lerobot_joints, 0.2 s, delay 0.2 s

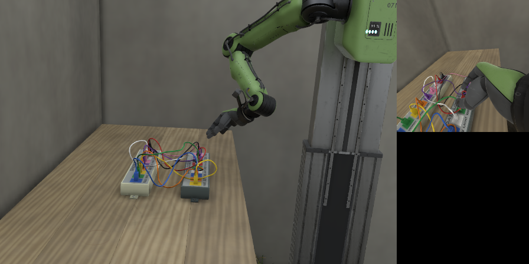R joints -57 43 125 -113 -147, 28 -473 173, 15 -69 -70, -98 -19 -2, 16, tips 15 24 124, 15 68 126, 6 44 74, -10 40 66. Torso joints 911. Base. Camera 1337 -350 543, -96 -12 -27, -14 99 4
{"j1.pos": -56.8, "j2.pos": 43.3, "j3.pos": 125.3, "j4.pos": -112.6, "j5.pos": -147.3, "grip.pos": 17, "thumb_x.pos": 15.0, "thumb_y.pos": 24.5, "thumb_z.pos": 124.5, "index_x.pos": 14.5, "index_y.pos": 68.0, "index_z.pos": 125.6, "middle_x.pos": 6.3, "middle_y.pos": 43.5, "middle_z.pos": 74.2, "ring_x.pos": -9.7, "ring_y.pos": 40.1, "ring_z.pos": 66.0, "t1.pos": 910.6, "forward.pos": 0.0, "left.pos": 0.0, "turn_left.pos": 0.0}

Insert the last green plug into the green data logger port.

{"j1.pos": -63.8, "j2.pos": 44.6, "j3.pos": 137.7, "j4.pos": -112.4, "j5.pos": -128.1, "grip.pos": 15, "thumb_x.pos": 15.0, "thumb_y.pos": 26.5, "thumb_z.pos": 124.5, "index_x.pos": 14.3, "index_y.pos": 67.4, "index_z.pos": 125.6, "middle_x.pos": 6.0, "middle_y.pos": 43.6, "middle_z.pos": 73.7, "ring_x.pos": -9.8, "ring_y.pos": 40.1, "ring_z.pos": 66.1, "t1.pos": 910.6, "forward.pos": 0.0, "left.pos": 0.0, "turn_left.pos": 0.0}
